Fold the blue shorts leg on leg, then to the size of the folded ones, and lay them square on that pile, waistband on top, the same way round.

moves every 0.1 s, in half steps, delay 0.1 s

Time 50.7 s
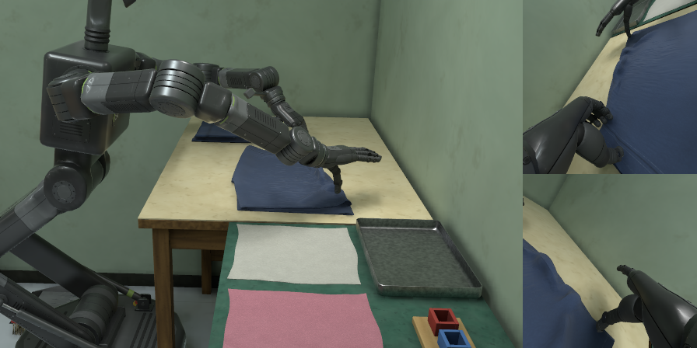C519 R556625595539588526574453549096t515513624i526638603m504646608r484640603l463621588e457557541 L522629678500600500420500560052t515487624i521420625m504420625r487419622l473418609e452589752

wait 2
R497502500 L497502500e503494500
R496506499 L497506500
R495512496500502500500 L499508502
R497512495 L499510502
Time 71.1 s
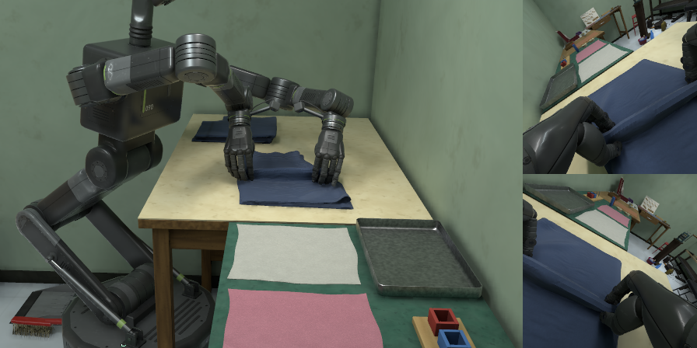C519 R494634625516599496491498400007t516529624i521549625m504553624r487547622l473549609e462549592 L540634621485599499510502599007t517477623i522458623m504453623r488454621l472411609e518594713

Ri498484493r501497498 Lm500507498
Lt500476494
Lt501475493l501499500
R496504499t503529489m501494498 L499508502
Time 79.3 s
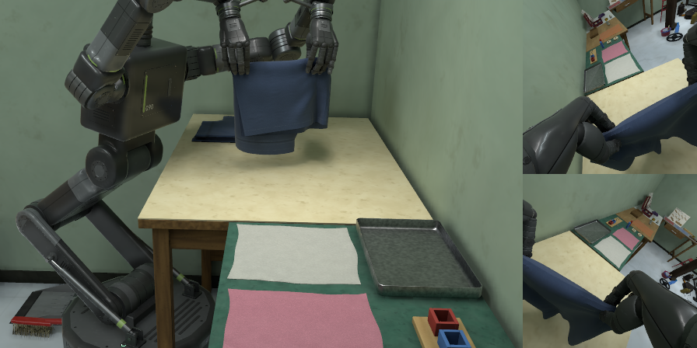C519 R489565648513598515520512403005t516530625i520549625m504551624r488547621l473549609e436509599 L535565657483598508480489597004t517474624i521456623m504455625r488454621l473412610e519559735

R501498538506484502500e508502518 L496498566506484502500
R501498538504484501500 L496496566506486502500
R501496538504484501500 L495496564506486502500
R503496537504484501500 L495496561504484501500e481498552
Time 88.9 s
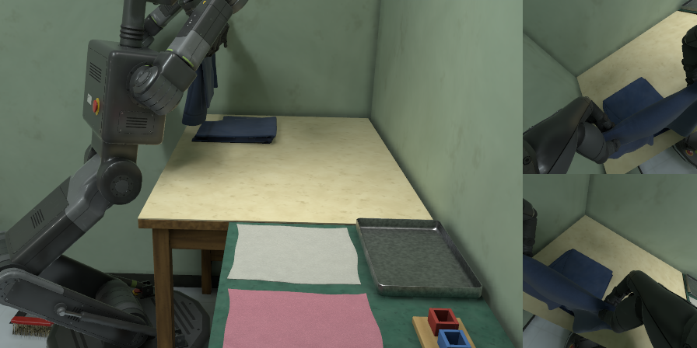C519 R455565727479596517597522495003t519531625i520549625m504550624r488545621l473549609e477514650 L457565773477596485403478506003t515473624i521456624m504454625r488453622l473412610e387563792

hold
hold
hold
hold
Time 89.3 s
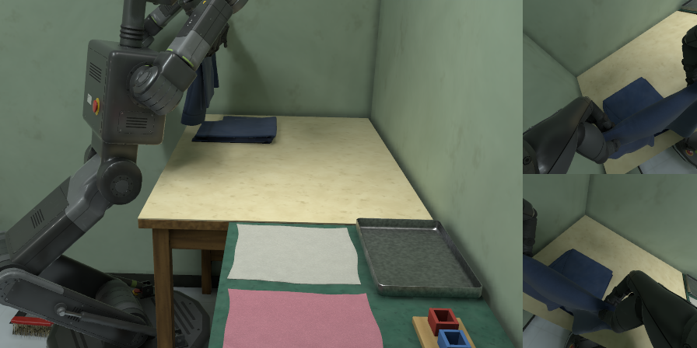C519 R455565727479596517597522495003t519531625i520549625m504550624r488545621l473549609e477514650 L457565773477596485403478506003t515473624i521456624m504454625r488453622l473412610e387563792

hold
hold
hold
hold
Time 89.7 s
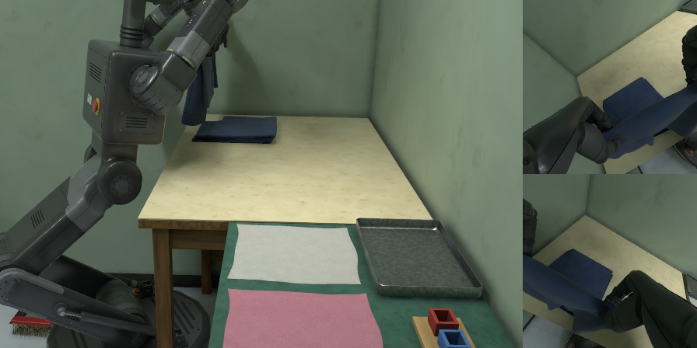C519 R455565727479596517597522495003t519531625i520549625m504550624r488545621l473549609e477514650 L457565773477596485403478506003t515473624i521456624m504454625r488453622l473412610e387563792

hold
hold
hold
R493498496500500503500 L494498498500500503500
R487498497500502506500 L486498498502502507500
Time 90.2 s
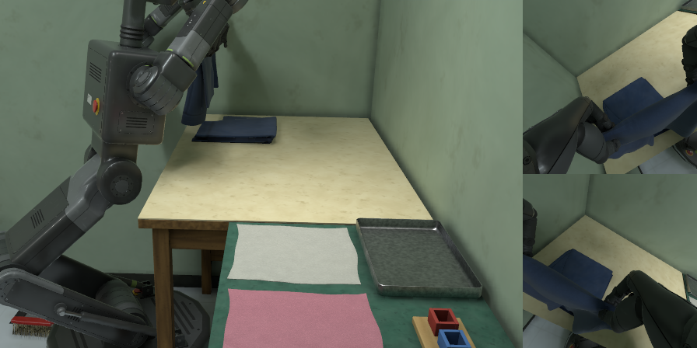C519 R455565727479596517597522495003t519531625i520549625m504550624r488545621l473549609e477514650 L457565773477596485403478506003t515473624i521456624m504454625r488453622l473412610e387563792

R481498497501502508500 L483498498502502510500
R480500499501500508500e490494502 L483500498501500508500
R483500498501498508500e489492498 L483502498501500508500
R484500497499500510500e491494498 L483502498501500508500
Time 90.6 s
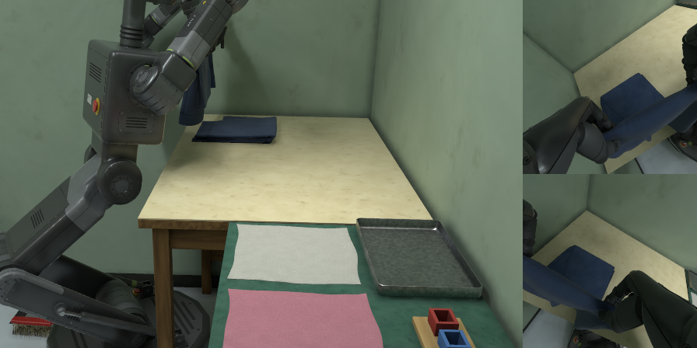C519 R451565728474595517596527494003t519531625i520549625m504550624r488545621l473549609e477513651 L454565773472595486404472506003t515473624i521456624m504454625r488453622l473412610e387562792

R490504497499500510500 L489502498501500508500
R494506498502500507500 L496504499501500508500e496492499
R503516497500500506500 L501514498
R508524497 L507524498502500504500
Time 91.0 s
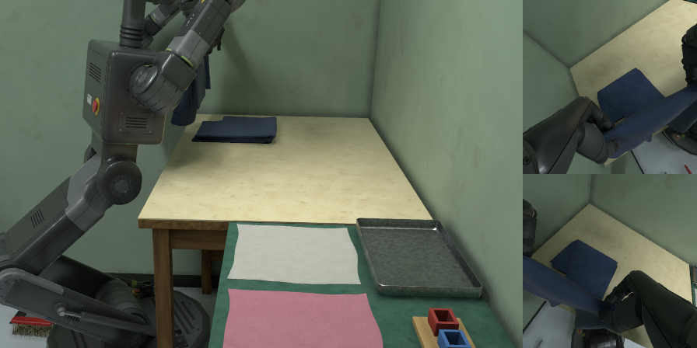C519 R449567728468593517594534494003t519531625i520549625m504550624r488545621l473549609e477513650 L452567774466593486406466506003t515473624i521456624m504454625r488453622l473412610e386561792

R513534498500500503500 L513536498502500504500
R515536497502500504500e527528505 L517536499500500503500e497508500
R517536496 L518536497500500503500
R518534494500500503500 L517532496500500503500
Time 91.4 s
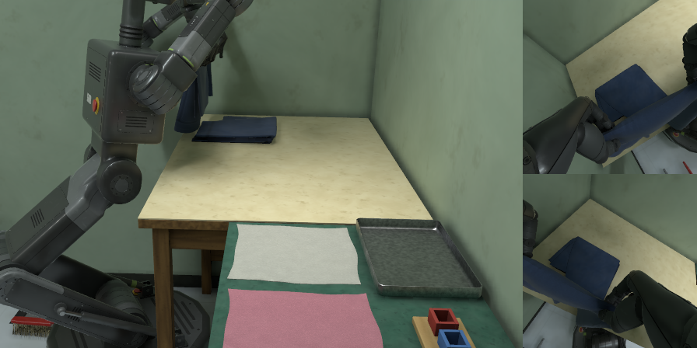C519 R452575728465592517593536494003t519531625i520549625m504550624r488545621l473549609e482518651 L455575774463592486407464506003t515473624i521456624m504454625r488453622l473412610e386564792

R520532496500500503500 L518530494500500503500
R521530494500500506500 L520530496500500503500
R521528494 L523528498502500504500
R522526495500500503500 L523526498502500504500
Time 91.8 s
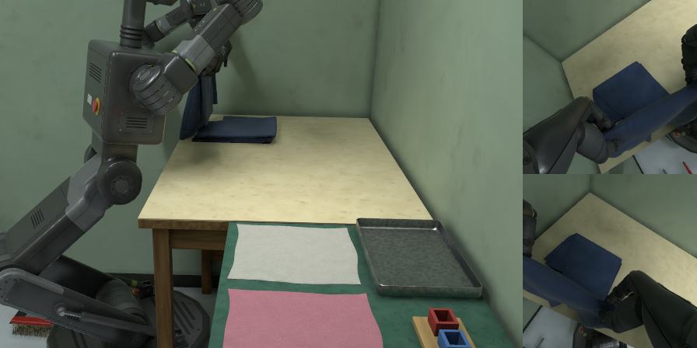C519 R456582728463591518592539494003t519531625i520549625m504550623r488545621l473549609e487522650 L459582774461591486408461506003t515473624i521456624m504454625r488453622l473412610e389566792

R521524497500500503500e526528501 L521524497500500503500
R520520496500500503500 L518520497500500503500
R517518496500500503500 L517516496
R514512496 L514512496
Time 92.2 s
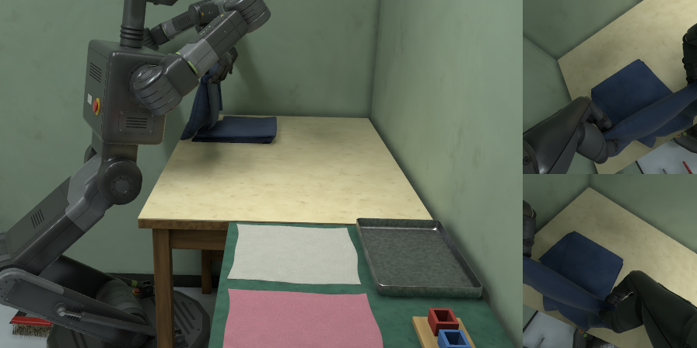C519 R461588728461590517591541494003t519531625i520549625m504550623r488545621l473549609e492527650 L463588774458590486409459506003t515473624i521456624m504454625r488453622l473412610e392567792

R507506495 L507506498502500501500
hold
hold
hold
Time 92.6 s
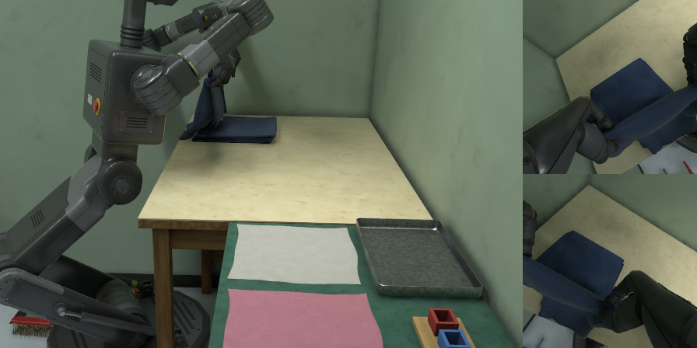C519 R462589727460590518591541494003t519531625i520549625m504550623r488545621l473549609e493527649 L465590774458590487409458506003t515473624i521456624m504454625r488453622l473412610e393567792

hold
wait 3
R505502497500498503500 L507500495
R514508496 L517506496
R524514497 L524512497499500502500
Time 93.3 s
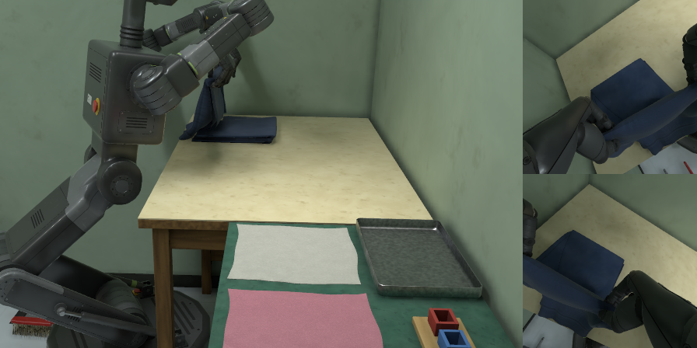C519 R463590727459590517591542495003t519531625i520549625m504550623r488545621l473549609e494528649 L466590773458590487409458506003t515473624i521456624m504454625r488453622l473412610e395567792

R527516497 L527516497
R530518496500500503500 L528518498
R534522495 L532522496500500503500
R536524494500500503500 L535524496
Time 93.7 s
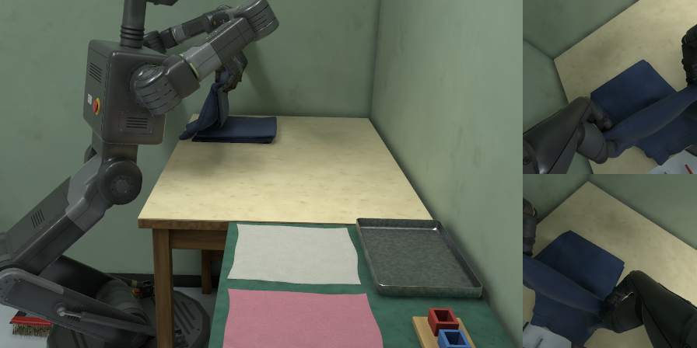C519 R469594727458589517590543495003t519531625i520549625m504550623r488545621l473549609e496531648 L472594773457589486410458506003t515473624i521456624m504454625r488453622l473412610e399568791

R539526494500500503500 L539526494500500503500
R541526496502500504500 L541526496502500504500
R544528495502500504500 L541526496e538500490
R545528494500500503500 L542528497500500503500
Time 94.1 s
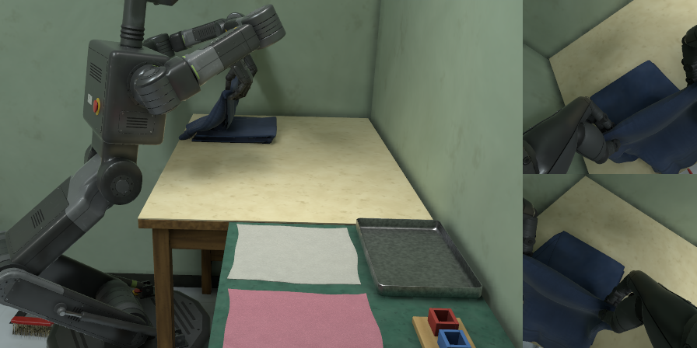C519 R479601727455588517589546495003t519531625i520549625m504550623r488545621l473549609e502537644 L482601773454588486411455506003t515473624i521456624m504454625r488453622l473412610e408570789

R544530495500500503500 L545528497500500503500
R544530495500500503500 L544530495
R545530494500500503500 L544530495502500501500
R542530494500500503500 L544530495502500504500
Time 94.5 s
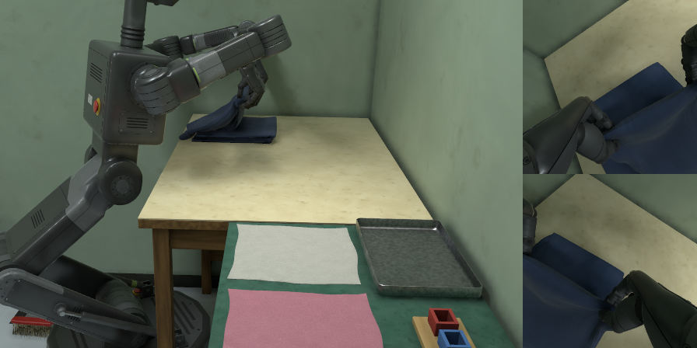C519 R487607727454587517588548495003t519531625i520549625m504550623r488545621l473549609e505542643 L490607773453587486412453506003t515473624i521456624m504454625r488453622l473412610e415571787

R541528496500500503500 L541526496
R539526494500500503500 L538524496502500501500
R538524496e508516494 L537524497502500501500
R534522495502500501500 L532522496500500503500
